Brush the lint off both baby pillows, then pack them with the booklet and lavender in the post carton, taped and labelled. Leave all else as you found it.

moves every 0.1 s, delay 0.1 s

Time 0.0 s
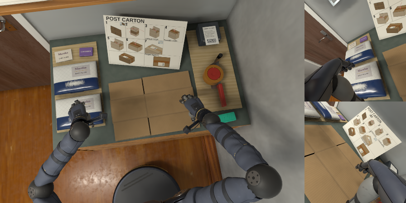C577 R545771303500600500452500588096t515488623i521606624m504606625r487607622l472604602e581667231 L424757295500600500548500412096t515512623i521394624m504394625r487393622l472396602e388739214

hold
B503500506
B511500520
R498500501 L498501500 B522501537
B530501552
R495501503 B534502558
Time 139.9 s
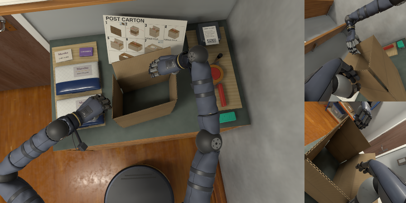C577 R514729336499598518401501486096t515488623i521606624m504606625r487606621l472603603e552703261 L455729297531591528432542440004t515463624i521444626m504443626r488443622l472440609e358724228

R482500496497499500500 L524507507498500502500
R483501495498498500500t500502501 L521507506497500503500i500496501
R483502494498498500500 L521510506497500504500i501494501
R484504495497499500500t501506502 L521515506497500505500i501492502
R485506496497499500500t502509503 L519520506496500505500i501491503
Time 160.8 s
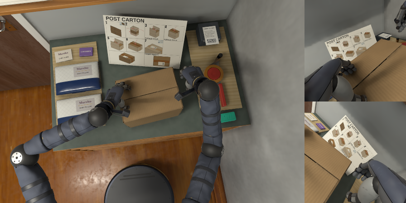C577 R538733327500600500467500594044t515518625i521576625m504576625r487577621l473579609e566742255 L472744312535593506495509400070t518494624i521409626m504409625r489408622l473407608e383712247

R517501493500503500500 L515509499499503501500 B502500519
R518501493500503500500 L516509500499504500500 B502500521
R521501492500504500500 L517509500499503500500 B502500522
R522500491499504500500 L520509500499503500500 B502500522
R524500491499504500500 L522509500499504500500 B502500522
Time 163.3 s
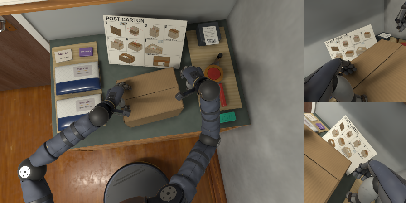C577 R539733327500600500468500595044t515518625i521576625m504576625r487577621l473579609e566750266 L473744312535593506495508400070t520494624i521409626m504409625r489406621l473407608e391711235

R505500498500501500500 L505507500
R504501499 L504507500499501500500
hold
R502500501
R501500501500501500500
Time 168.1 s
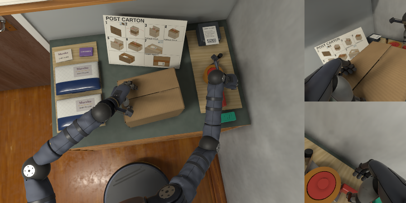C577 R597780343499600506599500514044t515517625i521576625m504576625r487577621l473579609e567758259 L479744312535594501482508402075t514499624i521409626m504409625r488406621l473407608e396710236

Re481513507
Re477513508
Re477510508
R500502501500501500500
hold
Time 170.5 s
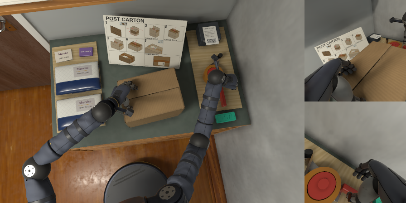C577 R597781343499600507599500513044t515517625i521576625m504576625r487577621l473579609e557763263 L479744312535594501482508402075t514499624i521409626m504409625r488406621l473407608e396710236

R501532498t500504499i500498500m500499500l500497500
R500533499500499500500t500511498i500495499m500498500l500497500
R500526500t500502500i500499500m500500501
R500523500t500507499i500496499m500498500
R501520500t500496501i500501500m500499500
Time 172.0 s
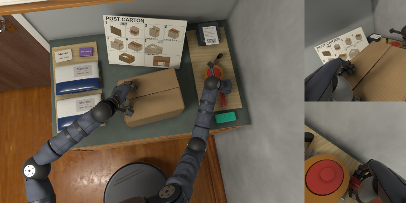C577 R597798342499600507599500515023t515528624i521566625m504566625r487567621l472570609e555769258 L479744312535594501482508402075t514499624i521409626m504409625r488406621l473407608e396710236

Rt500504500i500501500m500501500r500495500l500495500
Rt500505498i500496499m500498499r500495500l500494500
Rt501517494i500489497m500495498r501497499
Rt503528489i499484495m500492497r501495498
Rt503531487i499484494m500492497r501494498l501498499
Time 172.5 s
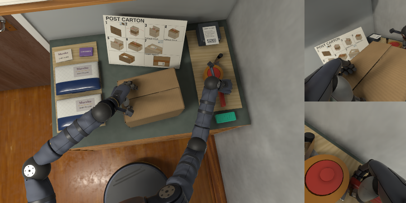C577 R597798342499600507599500515018t515530624i521563625m504563625r487562622l472562610e555769258 L479744312535594501482508402075t514499624i521409626m504409625r488406621l473407608e396710236

Rt503531487r500496499l501497499
Ri500484494
Rr500496499l500499500
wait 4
R502500500
hold
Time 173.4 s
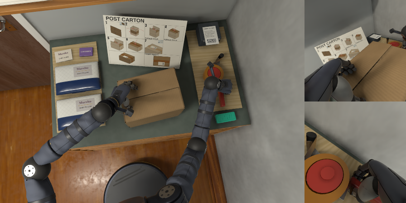C577 R597798342499600507599500515016t516531624i521562625m504562624r487561622l472561609e555769258 L479744312535594501482508402075t514499624i521409626m504409625r488406621l473407608e396710236

hold
hold
hold
hold
hold
Rt502530487i499483494r501495498l501498500
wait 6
R509494497495494494500
R517487493491488487500
R520483492490486484500
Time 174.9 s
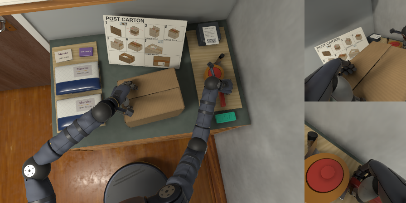C577 R598797341503600504598497519016t517531624i521563625m504562624r487561622l473560610e556769257 L479744312535594501482508402075t514499624i521409626m504409625r488406621l473407608e396710236

R519483494489486485500t500529487r500496499
R517482496489485485500
R515482497489485485500
R513482499489486485500
R512482501489486485500
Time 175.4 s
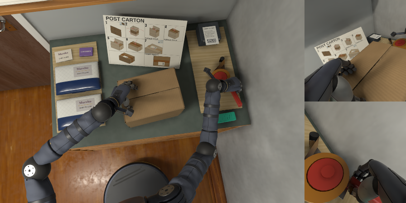C577 R609787337533594489585476547016t517531624i521563625m504562624r487560622l473559609e566766252 L479744312535594501482508402075t514499624i521409626m504409625r488406621l473407608e396710236

R510482502489486485500
R509482503489486485500
R507482505490485485500
R504483505490485485500
R502483506489486485500
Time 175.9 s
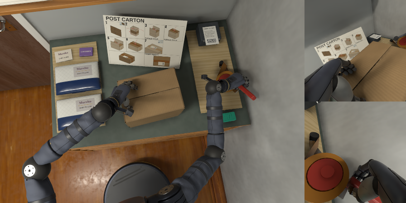C577 R616777338562577485559466573016t517531624i521563625m504562624r487560621l473559609e575761248 L479744312535594501482507402075t514499624i521409626m504409625r488407621l473407608e396710236

R501484507489486485500 L502507500
R499485508489486485500t499529488r501497499
R497487508489486485500
R494486508490485486500
R492484507490485486500
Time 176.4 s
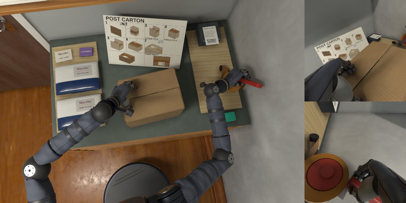C577 R616767342585552491527471592016t517531624i521563625m504562624r487560621l473559609e582755245 L479744312535594501482507402075t514499624i521409626m504409625r488407621l473407608e396710236

R491479506491484486500
R489474505492483487500
R486469504493482487500t498529488
R484467503493481487500
R483467502493481487500
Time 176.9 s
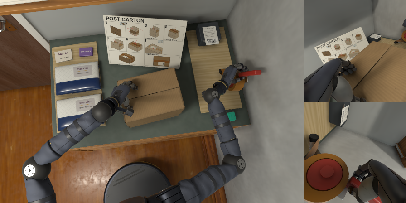C577 R611754346595527514490484598016t517531624i521563625m504562624r488560621l473559609e590745238 L479744312535594501482507402075t514500624i521409626m504409625r488407621l473407608e396710236

R482468502493482488500
R482469501493482488500
R482473501493483488500
R489484500496490492500
R497494501
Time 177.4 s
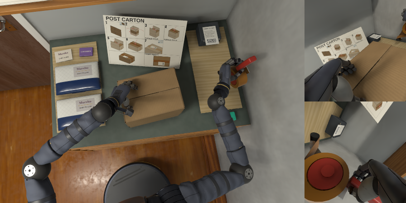C577 R601736347589509544456504589016t517532624i521563625m504562624r488560621l473559609e595741231 L479744312535594501482507402075t514499624i521409626m504409625r488407621l473407608e396710236

R501500501t497529488i499482493m501493498l499500500
R500500501500500500500
hold
hold
hold
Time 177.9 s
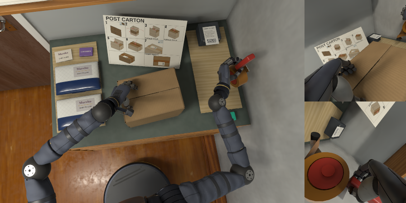C577 R600735347588507547453505588016t517532624i520563625m505562625r488560621l472559609e595740230 L479744312535594501482507402075t514499624i521409626m504409625r488407621l473407608e396710236

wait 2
R501500500e494515501
Rt496529488r500497499e488529503
R500500501e484533505
Re481533506
Re478533508
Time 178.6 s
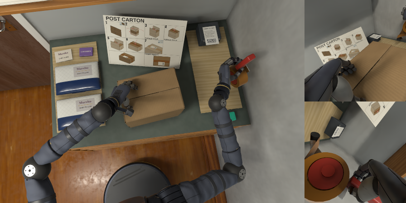C577 R600735347588507546453505588016t516532624i520563625m505562625r487560622l472559609e590750231 L479744312535594501482507402075t514500624i521409626m504409625r488407621l473407608e396710236

Re475533509
Re472531511
Re470529513
Re468526514
Re466523515
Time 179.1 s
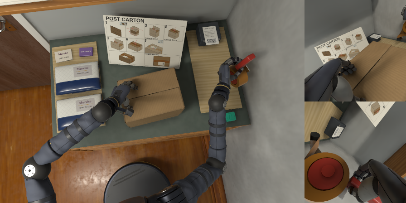C577 R600735347588507547453505588016t516532624i520563625m505562625r487560622l472559609e576768237 L479744312535594501482507402075t514499624i521409626m504409625r488407621l473407608e396710236

Re463520517
Re462518518
Rt495528488m500493497e461514519
Re466509517
hold
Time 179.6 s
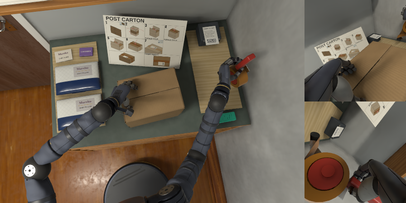C577 R600735347588507547453505588016t516532624i520563625m504562625r487560622l472559609e556778246 L479744312535594501482507402075t514500624i521409626m504409625r488407621l473407608e396710236

hold
hold
R499499500500499500500
R492496495500492500500e509501491
R485492490500485500500e519500483
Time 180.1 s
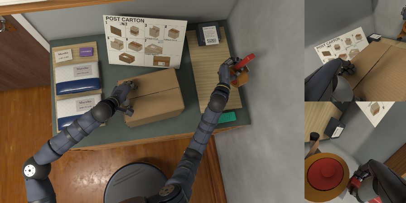C577 R599735347587507548451505587016t516532624i520563625m504562625r487560622l472559609e552779248 L479744312535594501482507402075t514500624i521409626m504409625r488407621l473407608e396710236

R482489487500482500500e524498480
R482489487500482501500
R482490489500482501500
R481490490500482500500
R481490490500481500500
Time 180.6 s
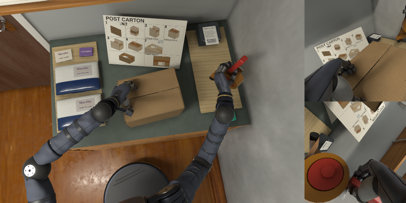C577 R588729341567507574425504567016t516532624i520563625m504562625r487561622l472559609e563779238 L479744312535594501482507402075t514499624i521409626m504409625r488407621l473407608e396710236

R481490490500481501500
R481489490500482500500e513493494
R481489491500482500500e510493498
R481489492500482501500e509492500
R481490492500482501500e508491501
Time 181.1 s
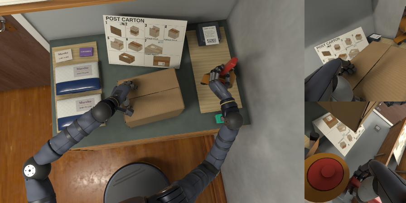C577 R576724336537507592407504537016t516532624i520563625m504562625r487561622l472559609e571775233 L479744312535594501482507402075t514499624i521409626m504409625r488407621l473407608e396710236

R480491492500481500500e507492503
R479490493500481500500
R479489493500482500500
R480490493500482500500
R479490493500482501500
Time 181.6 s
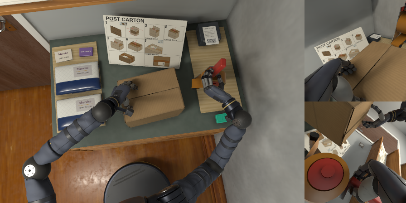C577 R564718332504507600400503503016t516532624i520563625m504562625r487561622l472559609e574771235 L479744312535594501482507402075t514499624i521409626m504409625r488407621l473407608e396710236

R480491494500483501500
R487494497500489500500
Rt495528488m500492497r500498500
hold
hold
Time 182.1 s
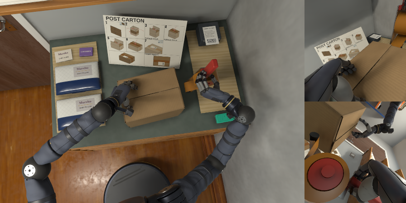C577 R556715330483507598401502483016t516532624i520563625m504562625r487561622l472559609e575767239 L479744312535594501482507402075t514499624i521409626m504409625r488407621l473407608e396710236

Rt495528488r501496499
Re495502505
Re487506512
Re483507516
Re482506517
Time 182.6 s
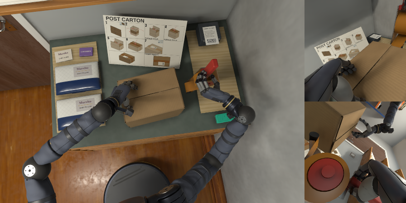C577 R556715330484507598401502484016t515532624i520563625m504562625r487561622l472560609e573768241 L479744312535594501482507402075t514499624i521409626m504409625r488406621l473407608e396710236

hold
hold
hold
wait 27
Rt495527489i500482493m501492496r500496499
hold
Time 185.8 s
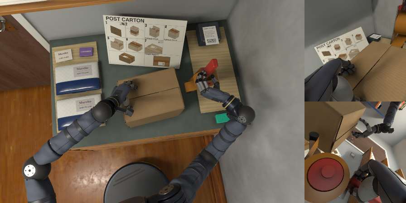C577 R556715330484507598401502484016t515532624i520563625m504562625r487561622l472560609e568770245 L479744312535594501482507402075t514499624i521409626m504409625r488407621l473407608e396710236

hold
hold
hold
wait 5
R493501499500499501500 L502508499
R486502497500498501500 L502509498
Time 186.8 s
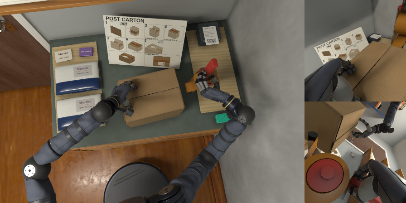C577 R556715330484507598401502484016t515531624i521562625m505562624r487561622l472560609e568770245 L479744312535594501482507402075t514499624i521409626m504409625r488407621l473407608e396710236

R482503497500497501500i500484494m500493497l501499499 L501510498
R483503497499497502500 L501511498
R483503497499497502500
R483503498500497501500e491506502
R483503498500497501500
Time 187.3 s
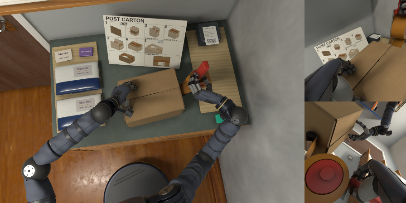C577 R547717327479507597402499479016t515530624i522562625m504562624r487561623l473560609e565773245 L479744312535594501482507402074t515499624i521409626m504409625r488406621l473407608e395710236

R484503498500497502500t497530488i498487496m500494498r500495498
R490502498
R496500500t501531487i499490496
hold
Rt503532487
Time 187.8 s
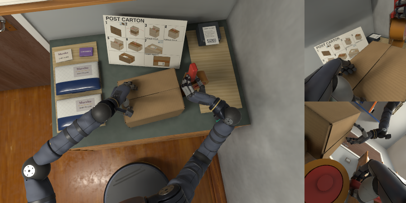C577 R541718326475506597403498475017t511528625i522558624m504561624r486562623l472563609e562776245 L479744312535594500481507402074t515499624i521409626m504409625r488406621l473407608e395710236

R500500501
hold
hold
Rt504532487i499491497m500495498l500497499
hold
hold
Rt505532487l499497500
R500500501499500501500
hold
R499500501t506532487l500495499
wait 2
Rt506532488l499495499
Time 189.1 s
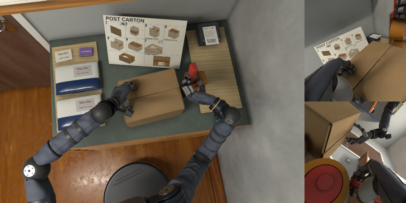C577 R541718326475507597403498475017t513528624i522559624m504561624r486562623l472562609e562775245 L479744312535594500482507402074t515499624i521409626m504409625r488406621l473407608e395710236

hold
hold
Rt507533487
hold
hold
hold
Rt507533487
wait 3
Rt508533487r501493497
hold
hold
Rr501494498
hold
Rt508533487
hold
Rm500496499
hold
hold
Rt508534486l498496499
hold
Rt509533487
Ri498492497
R497500501501501502500
R492501500505503502500t509534486
R488499499507505501500
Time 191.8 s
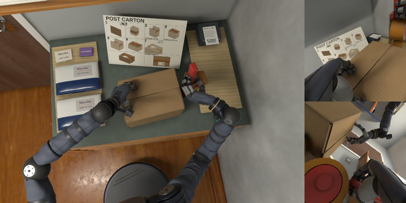C577 R540718326477505597403499477017t515528625i521559624m504561625r487562622l472562609e562776245 L479744312535594500482507402074t515499624i521409626m504409625r488406621l473407608e395710236

R488494499505504500500t509533486
R490488498503501498500
R488485498502500495500
R486484497502500494500
R485482497502499494500
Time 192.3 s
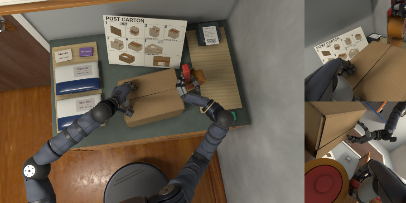C577 R535713325481498598402509482017t515528625i520558624m504561625r487562622l472562609e561776245 L479744312535594500482507402075t515499624i521409626m504409625r488406621l473407608e395710236

R485482497502499493500
R485484497502500493500i500493498
R484486497502500493500
R482488497502500492500t508533487
R480492496502499491500m500495498
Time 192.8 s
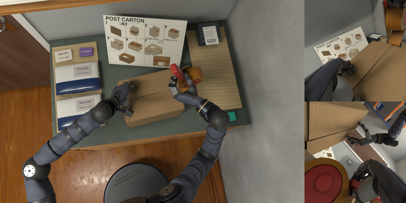C577 R527705323481497598405526482017t516528625i521559624m504561625r487562622l472562609e567768250 L479744312535594500482507402075t515499624i521409626m504409625r488406621l473407608e395710236

R477499495503499489500t508534486
R476504495503500488500
R477506495503500488500
R478507495502499491500
R478507496501499494500t507534486e501495504
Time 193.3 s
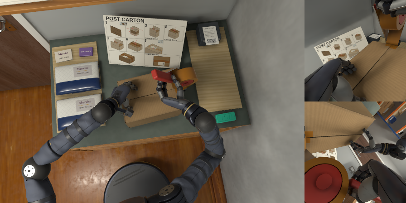C577 R515705320480496598414549485017t516528625i521559625m504561625r487562622l472562609e573759252 L479744312535594500481507402074t515499624i521409626m504409625r488406621l473407608e396710236

R478506496501500497500r500494497e499496504
R480504497e499496504 L501510501
R485503498499499501500e498497505
R492502500r500495498e497499504
hold
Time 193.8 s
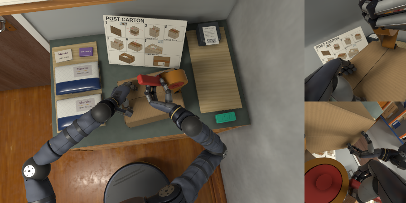C577 R505706317479495598418555485017t515528625i521559625m504561625r487562622l472562609e574756254 L479745311535594500481507402074t516499624i521409626m504409625r488406622l473407608e396710236

hold
R501502502
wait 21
Re499503499 L502510501e501521501
Le505536502
Le508541501
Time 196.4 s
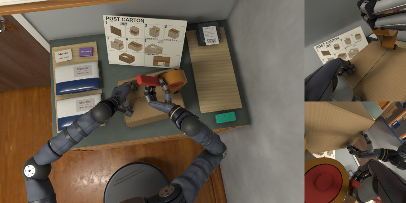C577 R505706317479495598418555485017t515528625i521559625m504561625r486562622l472562609e574756254 L479745311535594500481507402074t515499624i521409626m504409625r488406622l473407608e396713236

Le509539499
Le513539498
Le516538497
Le519536496
L502509501e522535495
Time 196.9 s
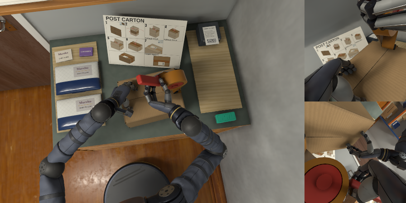C577 R505706317479495598418555485017t515528625i521559625m504561625r486562622l472562609e574755254 L479745311535594500481507402075t515499624i521409626m504409625r488406622l473407608e402731236

Le522530495
hold
Ri499493498m501494497 L501510501
hold
hold
Rm500495498
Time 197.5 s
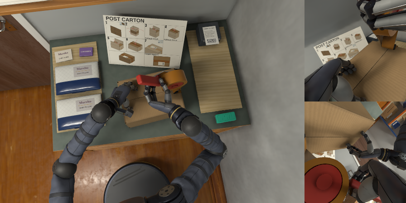C577 R505706317479495598418555485017t515528624i520559625m505561624r487563622l472562609e574756254 L479745311535594500481507402074t515499624i521409626m504409625r488406622l473407608e410740235

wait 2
Rr501495498
hold
Rl499496499
Rr501496498
L502509502501500500500t500496501i500502500m500503500r499504500l500501501
R499502503499503502500 L506502497513496502500t500491501i500505500m500504500e488508496
R498502503500506502500r500496499 L513493489529490504500t500483500i500510499m500508499r500507500l500504501e471504494
R498501501500505502500 L520491482539488505500t503472498i500514499m500509499r500504500e469497495
R499501500 L523493478542488505500t503470496i499516499m500512499r500505500l500504501e480488499
L523495477541488504500t500506500i500497500m500500501e496490502
